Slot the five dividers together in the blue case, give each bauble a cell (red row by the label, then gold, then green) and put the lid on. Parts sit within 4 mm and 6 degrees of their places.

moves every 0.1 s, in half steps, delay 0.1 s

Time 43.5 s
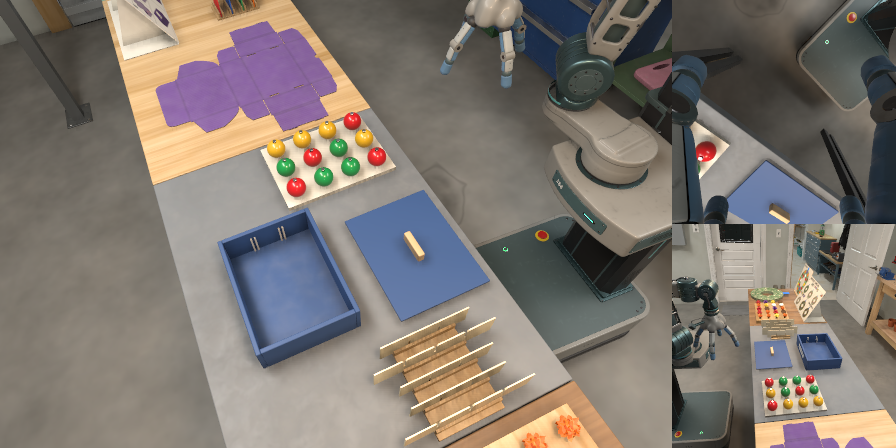C554 R574660480500600500534500406160t500407658i593500658m500593658r407500658e643604473

hold
R500494500e500494500
R500480500e500480500
R500464500e500464502
R500452500e501456506
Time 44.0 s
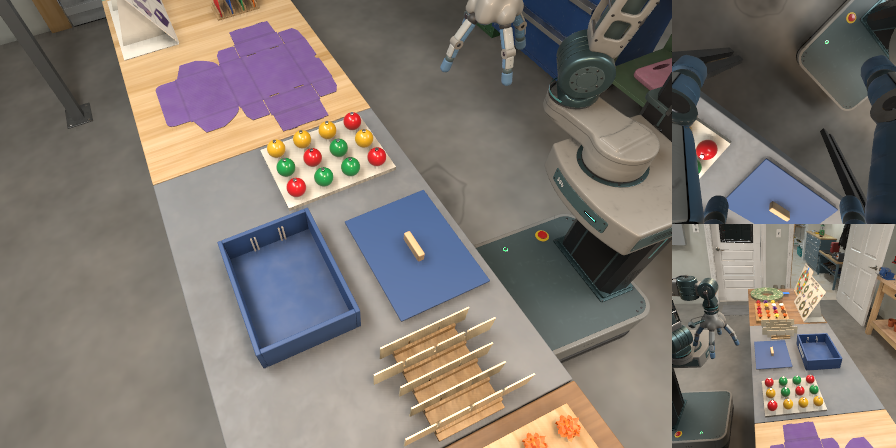C554 R574658480500600500534500406160t500407658i593500658m500593658r407500658e643602473

R500448500e501454506
R500454500e500454498
R500468500e499464492
R500486498e499482494
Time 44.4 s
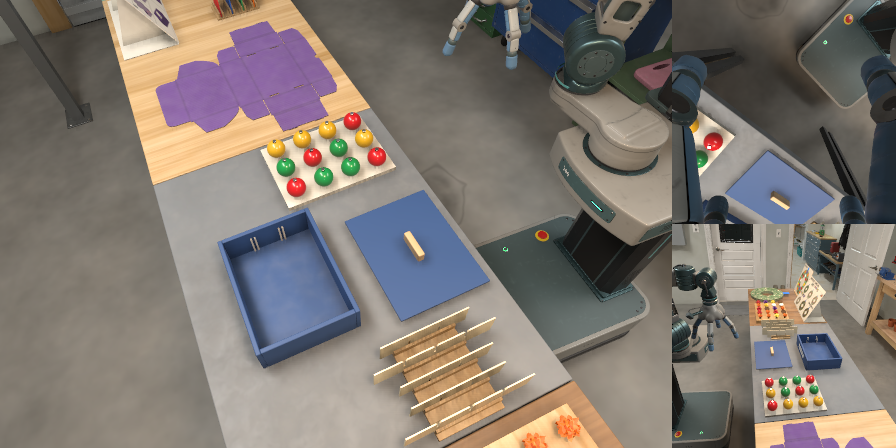C554 R574648480500600500533500406160t500407658i593500658m500593658r407500658e643593474

hold
hold
hold
hold
B503500500
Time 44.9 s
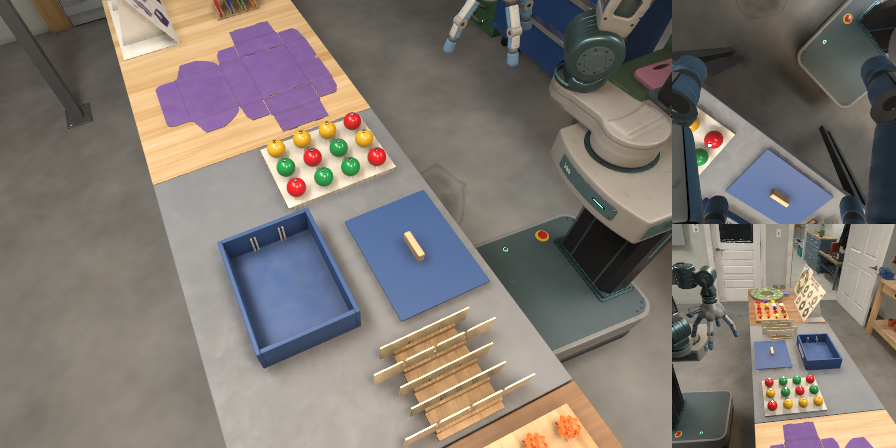C554 R574647479500600500534500406160t500407658i593500658m500593658r407500658e643590473

B513500499
R498500500 B527500498
B541500498
B550500497
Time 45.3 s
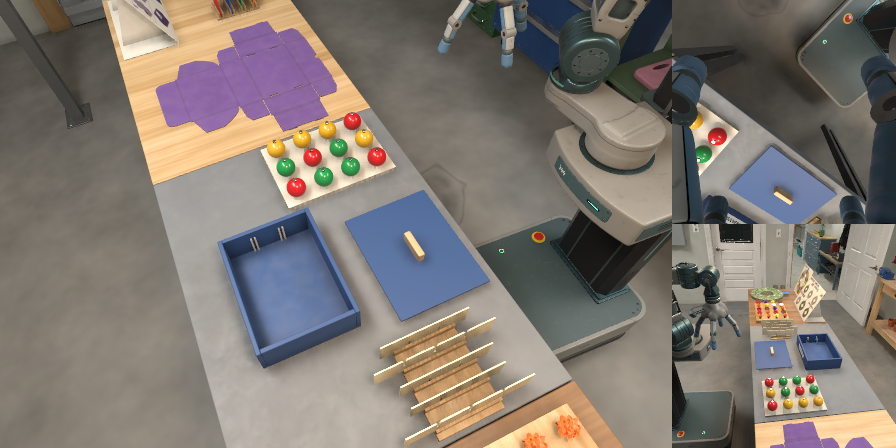C554 R569647478500600500533500406160t500407658i593500658m500593658r407500658e637590471

B556500496
B559500496
B558500496
B552500496
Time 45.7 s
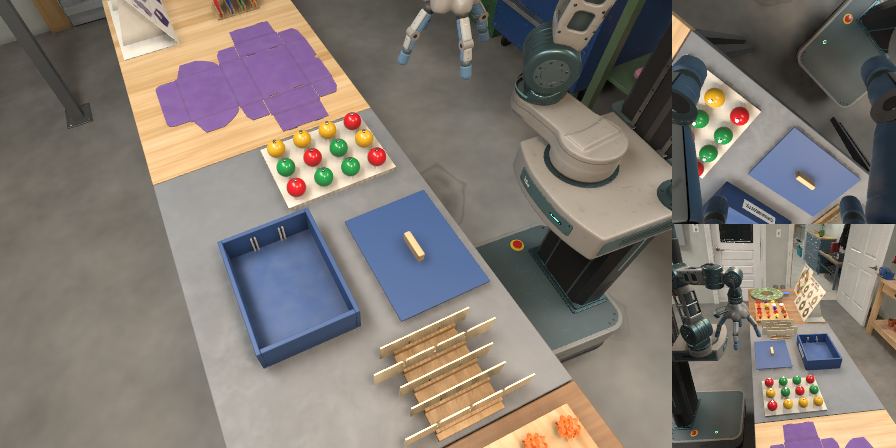C554 R546647471500600500532500405160t500407658i593500658m500593658r407500658e615590464

B544500497
B532500498
B518500499
hold
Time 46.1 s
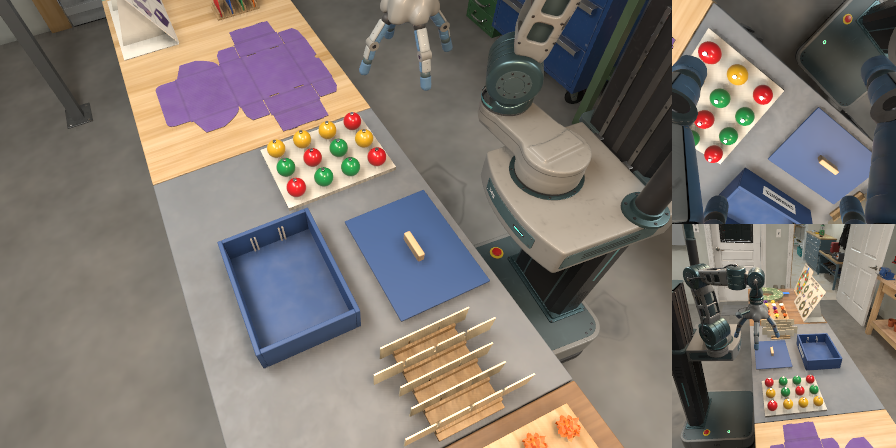C554 R527647465500600500532500405160t500407658i593500658m500593658r407500658e597590457

hold
hold
hold
hold
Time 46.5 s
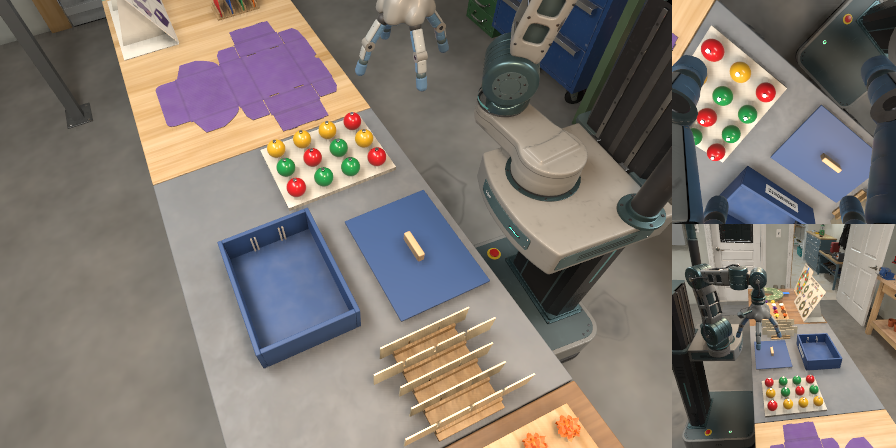C554 R527647465500600500531500405160t500407658i593500658m500593658r407500658e595590457

hold
R491508475500498500500t500511500i490500500m500490500r510500500e496508467
R480520445500496500500t500512500i488500500m500488500r512500500e492518435
R476528416500490500500t500511500i489500500m500489500r511500500e490526416
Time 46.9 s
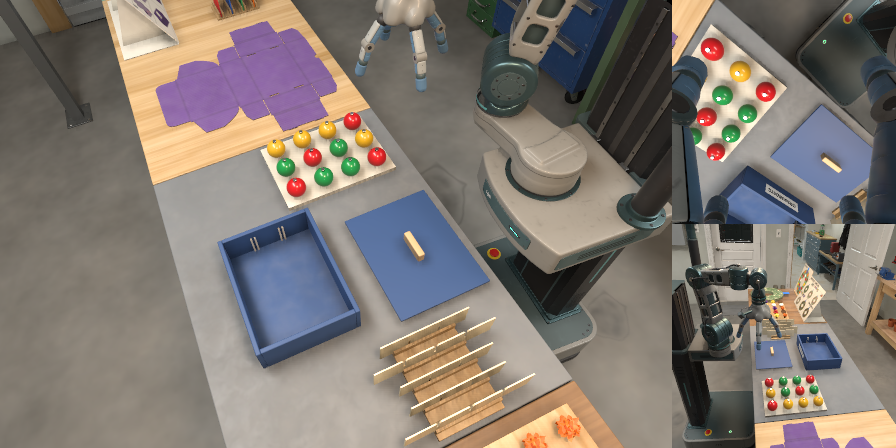C554 R526647464500600500532500405160t500409658i591500658m500591658r409500658e595591455

R479530407500486500500t500510499i490500499m500490499r510500499e490522430
R482530401502482500500t500511500i489500500m500490500r511500500e490516465
R482534395502478500500t500511500i489500500m500489500r511500500e487508490
R485538393500478500500t500512500i489500500m500489500r511500500e480502498
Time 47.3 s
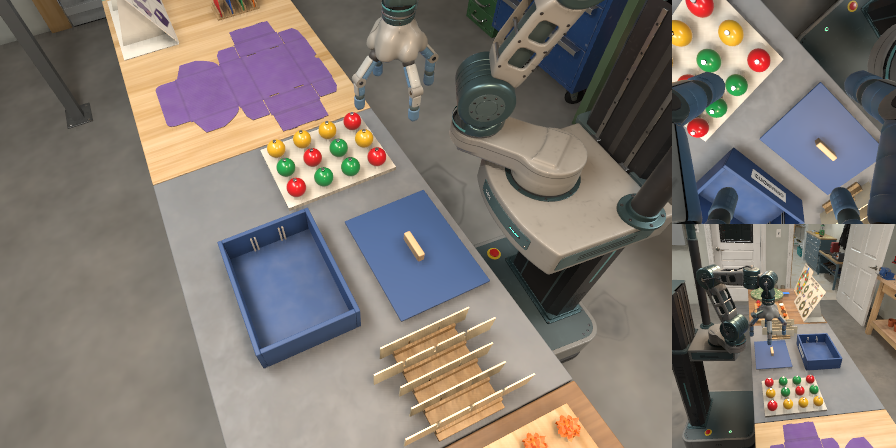C554 R521654445500600500541500409132t500426658i576500658m500576658r424500658e593595442

R487540394500478500500t500511500i489500500m500489500r511500500
R491538392500478500500t500511500i489500500m500489500r511500500
R495538391500478500500t500512500i489500500m500489500r511500500
R501540391498478500500t500512500i489500500m500489500r511500500
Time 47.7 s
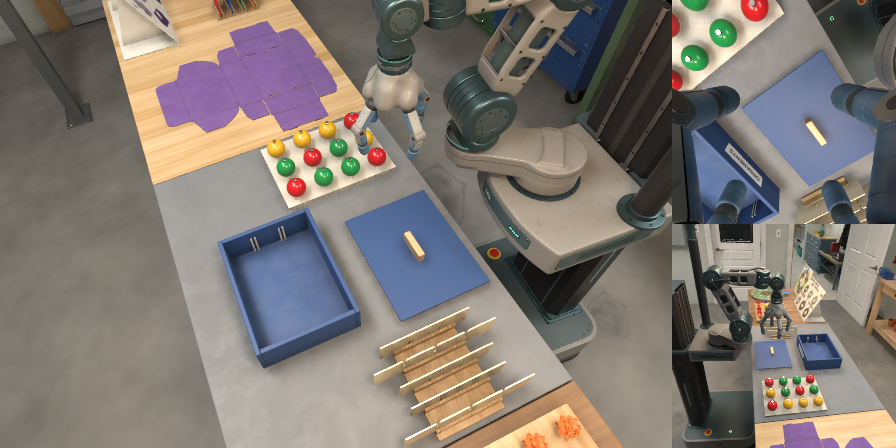C554 R518662422500600501555501416105t500440658i563500658m500563658r437500658e587595442

R503540394498478502500t500512500i488500500m500488500r512500500
R507540392498478502500t500512500i488500500m500488500r512500500
R511540393498478500500t500512500i488500500m500488500r512500500
R515540393498478500500t500513500i487500500m500487500r513500500
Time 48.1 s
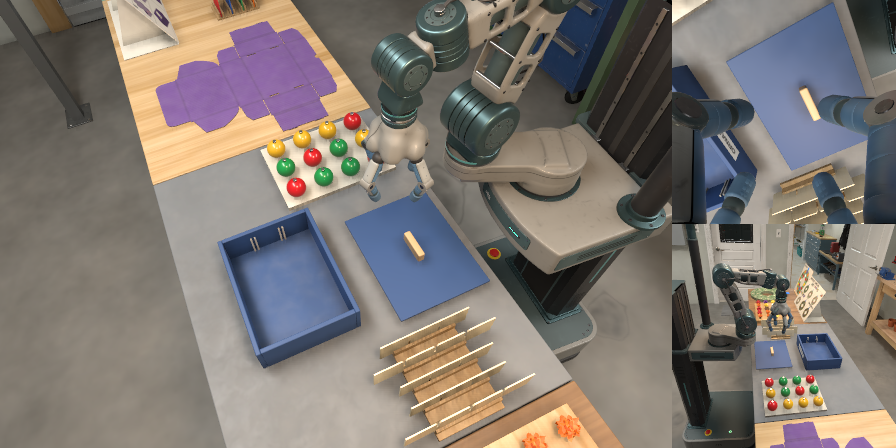C554 R518671399500600501568501426076t500455658i550500658m500550658r450500658e578593437

R517540393498478500500t500513500i487500500m500487500r513500500
R521540394498478500500t500513500i487500500m500487500r513500500
R523540394496478500500t500506500i487500500m500487500r513500500
R527538394496478500500t500506499i488500499m500488499r512500499
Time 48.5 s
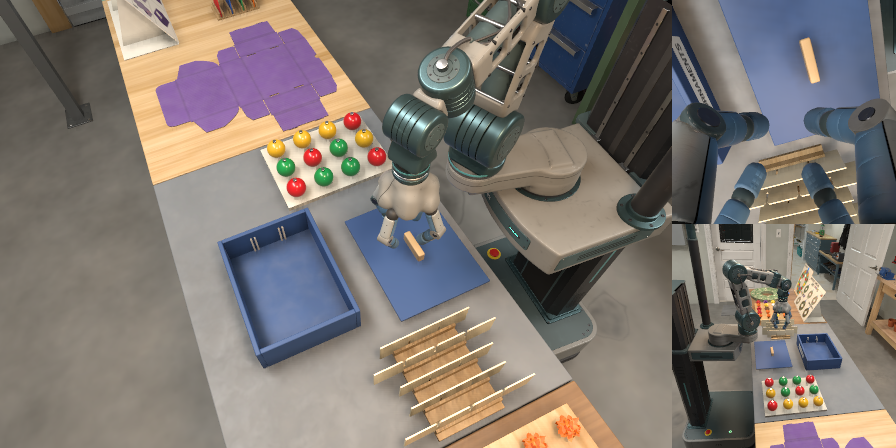C554 R522680377500600501579501438044t500471658i535500658m500535658r465500658e569590425

R529538395498478502500t500507497i490500496m500490496r510500496
R531540395498478502500t500503500i497500500m500497500r503500500
R531540395498478500500t500505498i490500496m500490496r510500496
R531538397498480500500t500513493i478500489m500478489r522500489
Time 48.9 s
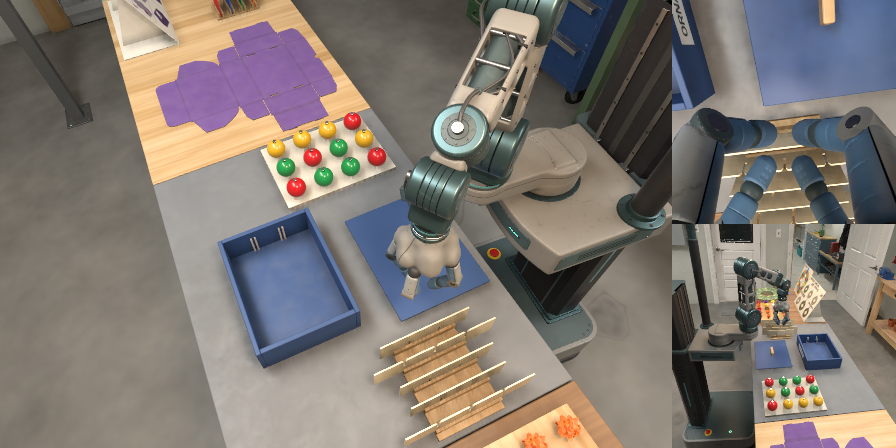C554 R528688354500600501588501452025t500479656i523500656m500523656r477500656e562589408

R530538399498484500500t500501500i499500500m500499500r501500500
R527534413498490500500t500494503i508500504m500508504r492500504
R520526434
R511514463i506500503
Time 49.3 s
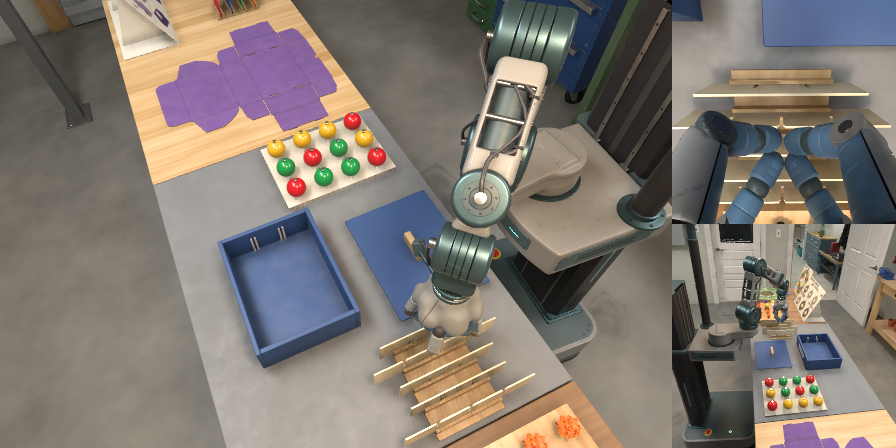C554 R534696334500600501593501463016t500482655i516500654m500517654r484500654e558591389

R504504486
hold
hold
hold
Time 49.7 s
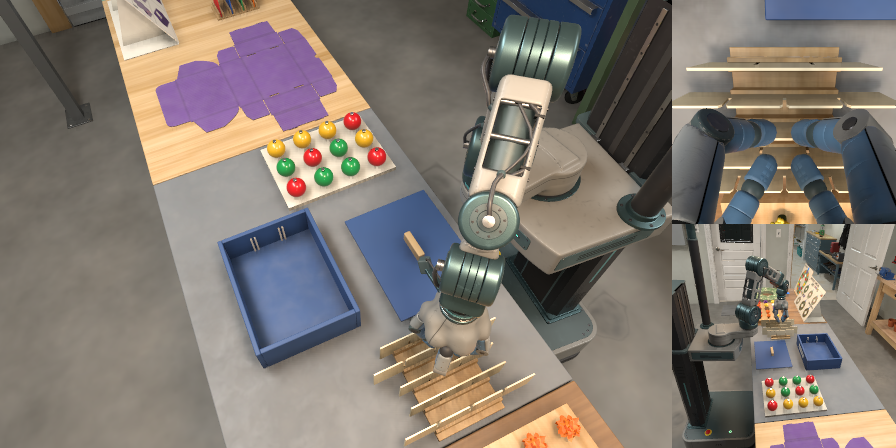C554 R535698329500600501593500463026t500478657i522500657m500522657r478500657e558592384

hold
hold
R498500502
hold
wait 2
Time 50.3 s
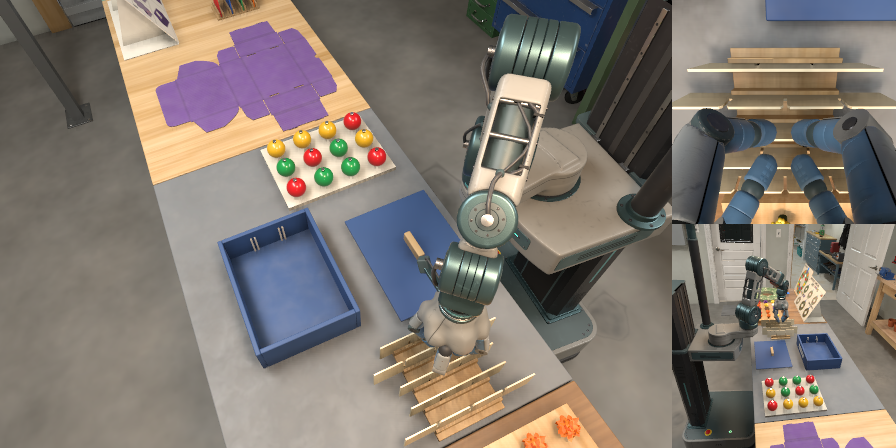C554 R535698329500600500593500463026t500478657i522500657m500522657r478500657e558592384

R496516514
R491534525
R491552525
R494560515
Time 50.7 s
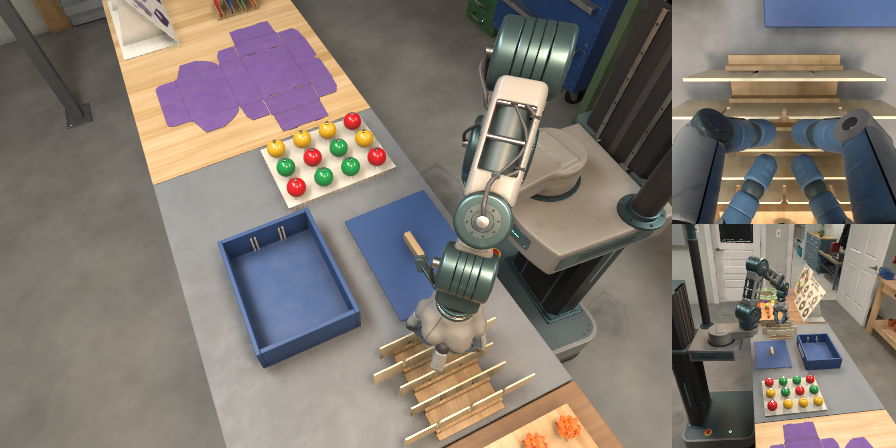C554 R534701332500600500593500463026t500478657i522500657m500522657r478500657e557593384

R497556508
R500540504
R500520502
R500506500
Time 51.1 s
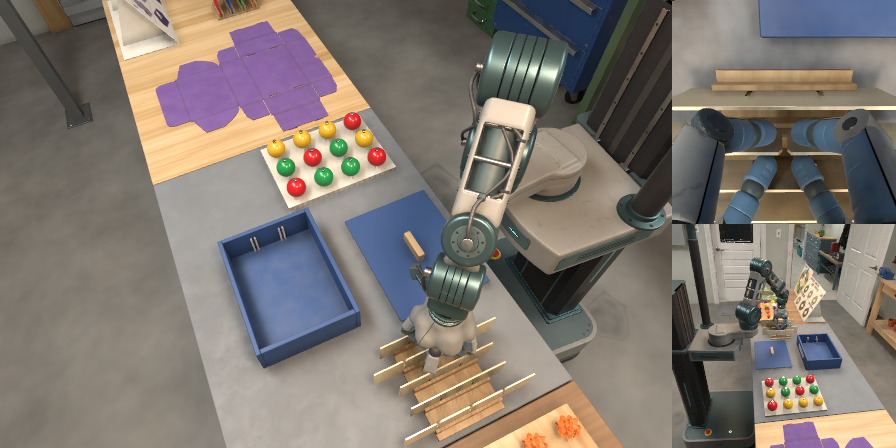C554 R533712334500600500593500463026t500478657i522500657m500522657r478500657e553595379

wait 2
Rt500504500i495500500m500496500r504500500
hold
Rt500504500i495500500m500496500r504500500
Rt500504500i495500500m500496500r504500500
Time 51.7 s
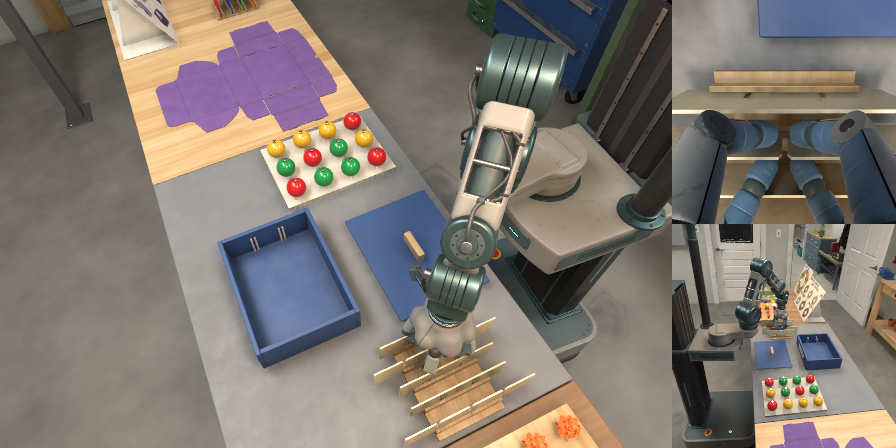C554 R533713334500600500593500463020t500480657i519500657m500520657r480500657e553595379

Rt500504500i495500500m500496500r504500500
Rt500504500i495500500m500496500r504500500
Rt500504500i495500500m500496500r504500500
Rt500504500i499500500m500496500r505500500
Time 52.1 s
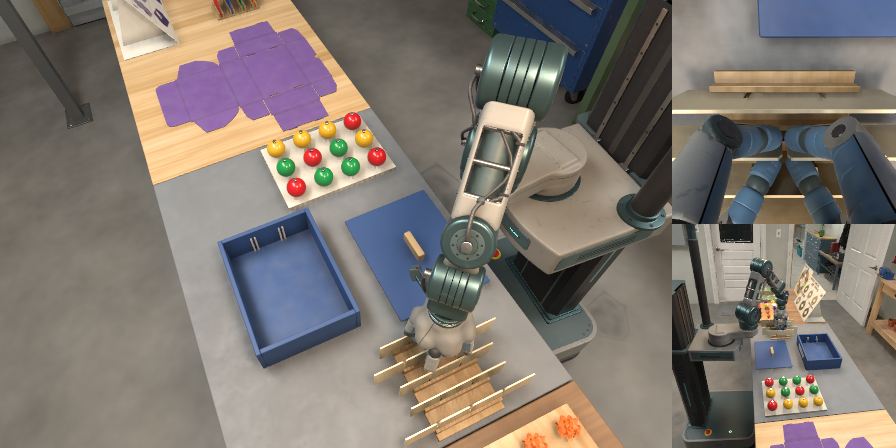C554 R533713334500600500593500463011t500485657i514500658m500516657r484500657e553595379

Rt500505500m500501500r499500500
Rt500505497i490500495m500492496r508500496
Rt500510494i481500489m500483490r517500490
Rt500514490i475500484m500475484r524500484
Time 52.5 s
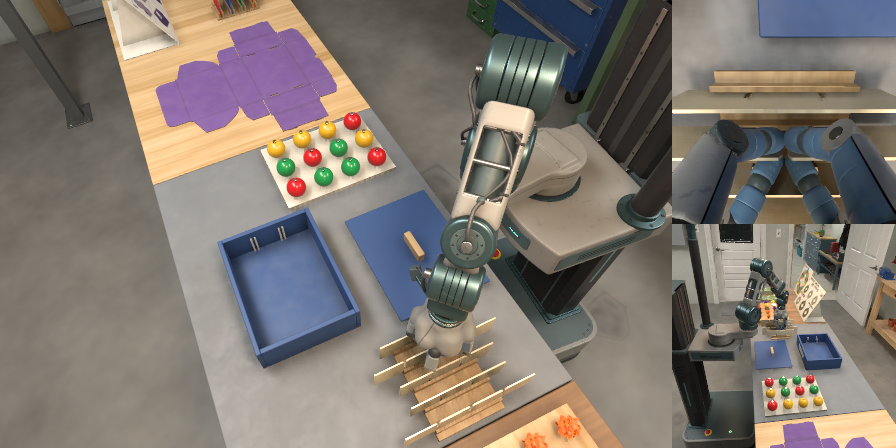C554 R533713334500600500593500463007t500488657i512500657m500514657r486500657e553595379

Ri477500485m500477486r523500486
Rt500513492m500479487r521500487
Ri478500486
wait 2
R500472500
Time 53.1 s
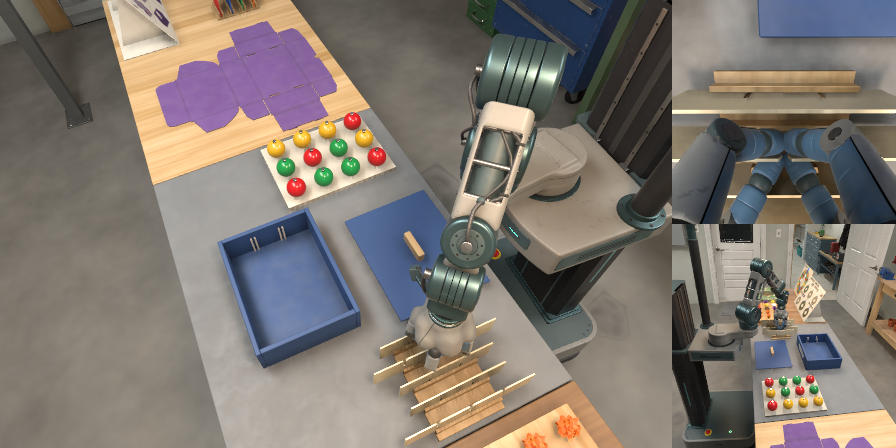C554 R533713334500600500593500463004t500489656i511500657m500512656r488500656e553595379

R500440500
R496412503
R485402508500504500500
R464416516500516500500
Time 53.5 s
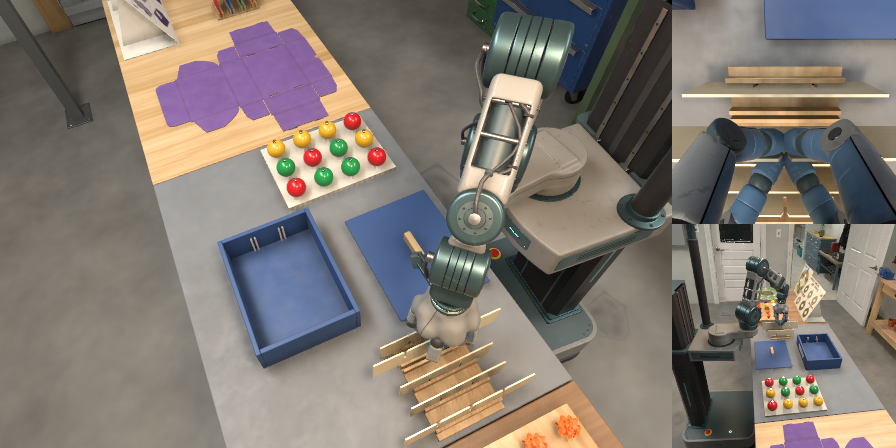C554 R532700334500600500593500462004t500489656i511500657m500512656r488500656e556592386

R447442524500528498500
R436470529500536498500
R434488528502538500500
R436496529502538500500
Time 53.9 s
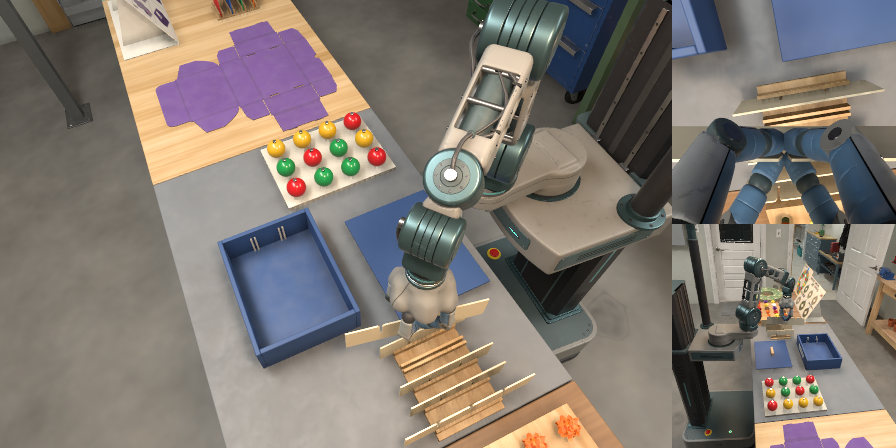C554 R521689339500600499583500444004t500489656i511500657m500512656r488500656e556591394

R438500527500538500500
R436500529500540500500
R436500529500540500500
R438500529500538500500
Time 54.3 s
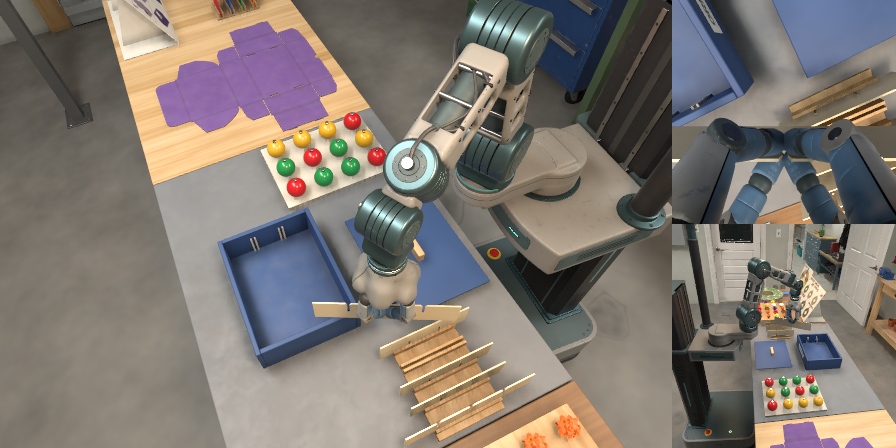C554 R508689345500600500563500423004t500489656i511500657m500512656r488500656e551592394

R438500529500538502500
R438500529500538502500
R436500527500538500500
R436500529500538500500
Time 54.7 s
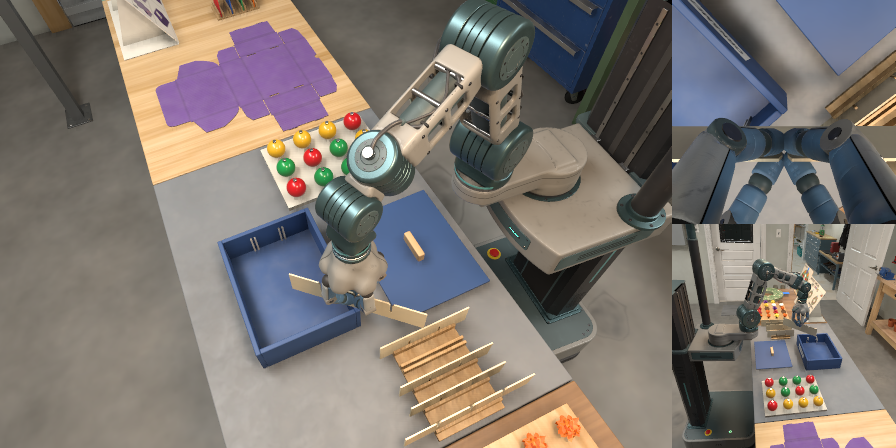C554 R495689351500600500539500408004t500489656i511500657m500512656r488500656e545593394

R438500529500540500500
R438500527500540502500
R436500527500538502500
R436502529500538500500
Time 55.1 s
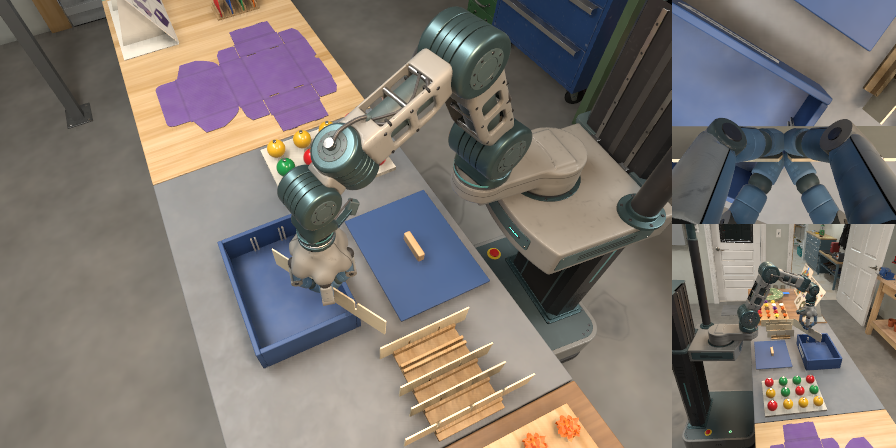C554 R481689357500600500511500401004t500489656i511500657m500512656r488500656e538596394

R438504529500538500500
R438506527500538502500
R438506527500538502500
R434510530500538502500
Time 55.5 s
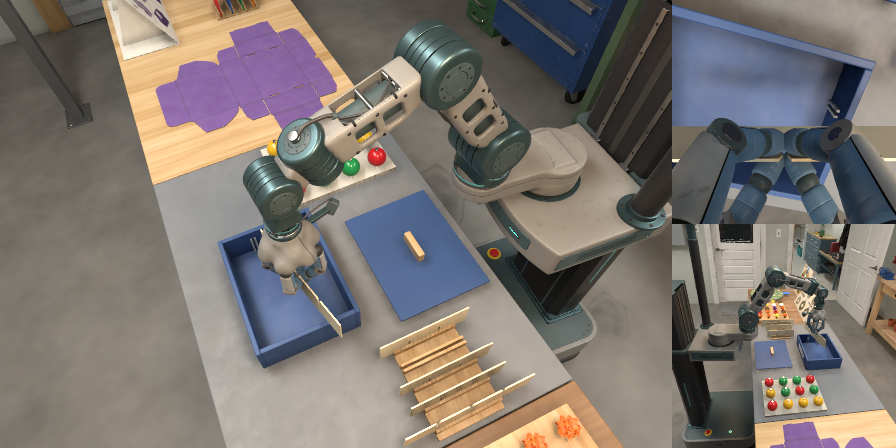C554 R468690363500600500483500402004t500489656i511500657m500512656r488500656e529600394

R430514532500534500500
R436514529500524500500
R449512522
R470508513500502502500
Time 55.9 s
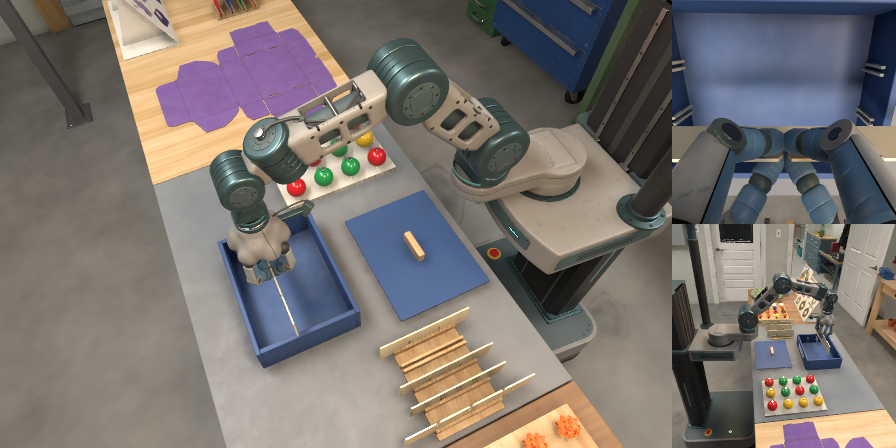C554 R454692369501600500462500407004t500489656i511500657m500512656r488500656e519607395

hold
hold
hold
hold
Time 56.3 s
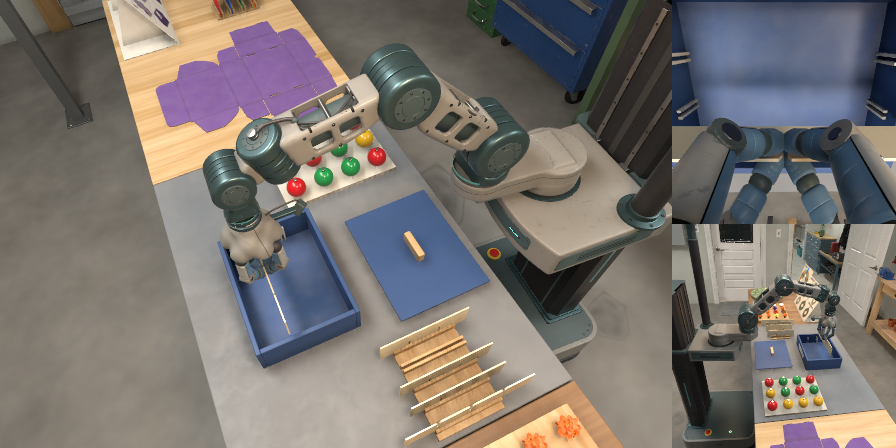C554 R452693370500600500462500407004t500489656i511500657m500512656r488500656e517610395

R500500500
R500502502
R502504504498500500500
R502506504
R500508502
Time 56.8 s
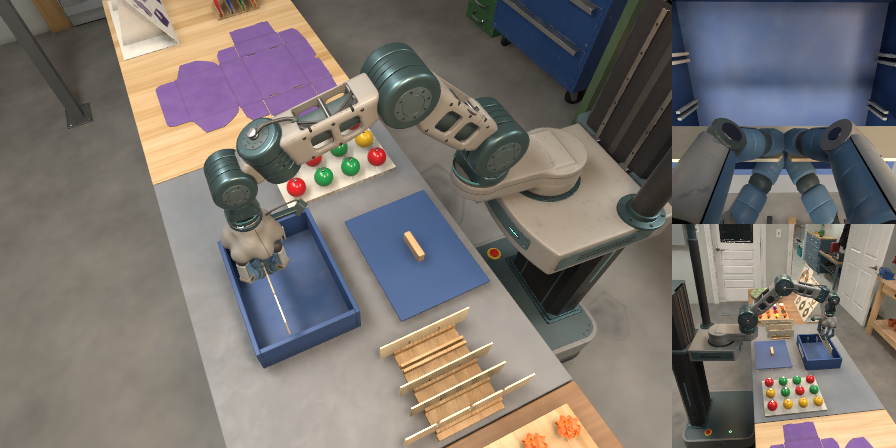C554 R452694371500600499462499407004t500489656i511500657m500512656r488500656e517609396

R500512500
R500512500
R500512500
R500510500
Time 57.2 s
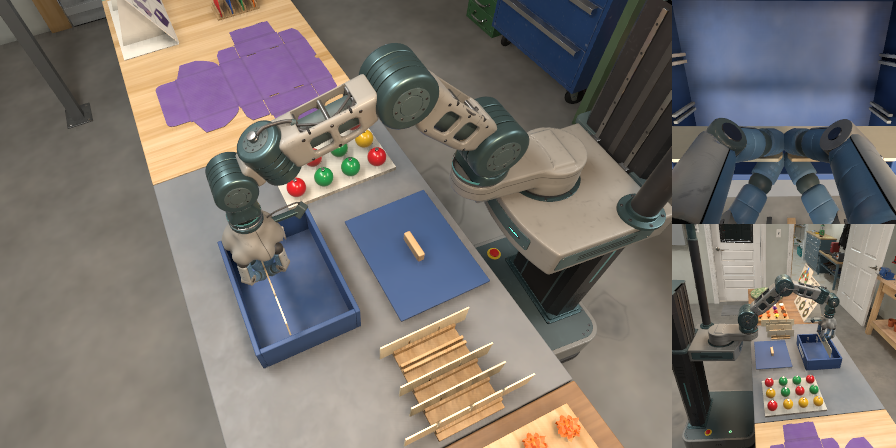C554 R452696371500600499462499407004t500489656i511500657m500512656r488500656e516610396

R500512500
R500510500
R500510500
R502512500
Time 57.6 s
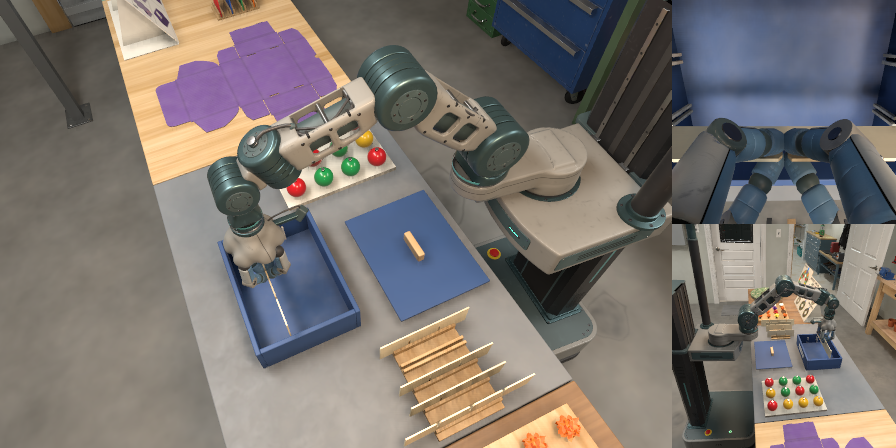C554 R452699371500600499462499407004t500489656i511500657m500512656r488500656e516611396

R502512500
R500510500
R498510500t500512493i478501486m501479487r521501487
R500512500
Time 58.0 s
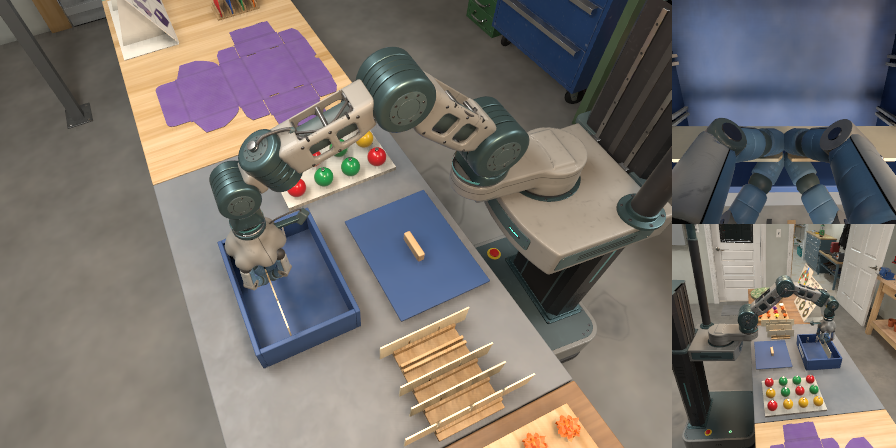C554 R452701371500600499462499407004t500489656i511500657m500512656r488500656e515611396

R500508500
R500504500
R500500500
hold
hold
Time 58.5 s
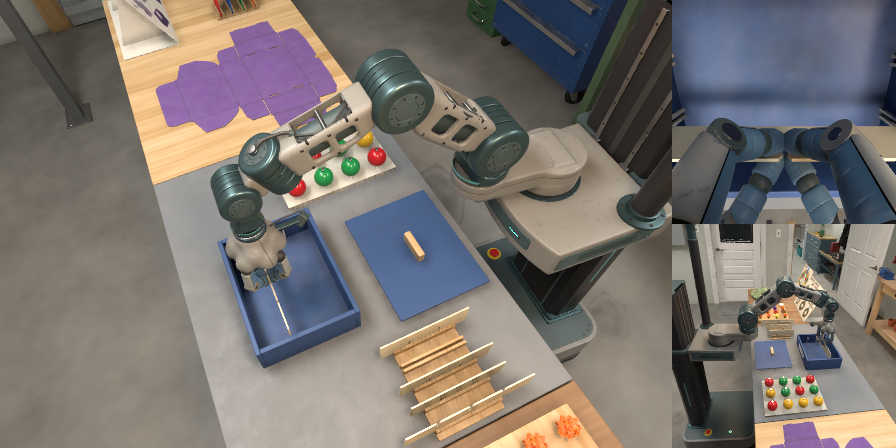C554 R452703371500600499462499407004t500489656i511500657m500512656r488500656e515612395

R500510500
R500524500
R500536500
R500538500i478501486m501479487r521501487
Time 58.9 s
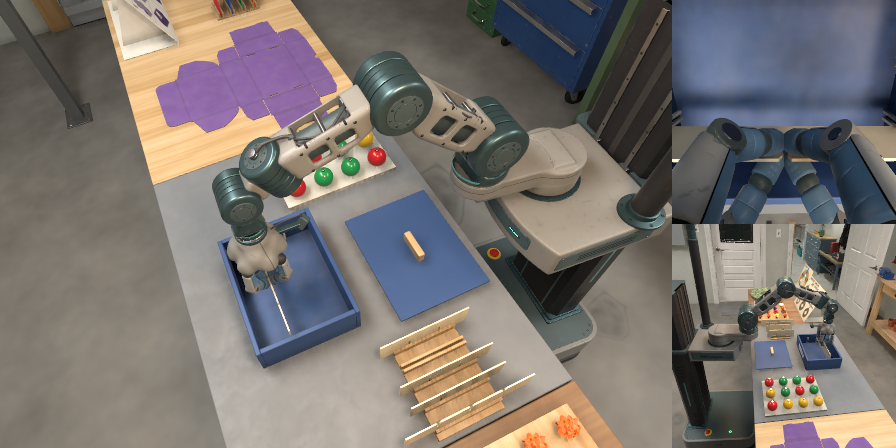C554 R452706371500600499462499407004t500489656i511500657m500512656r488500656e514612395

R500536500i478501486m501479487r521501487
R500530500i478501486m501478487r521501487
R502522500i478501486m501479487r521501487
Ri478501486m501479487r521501487
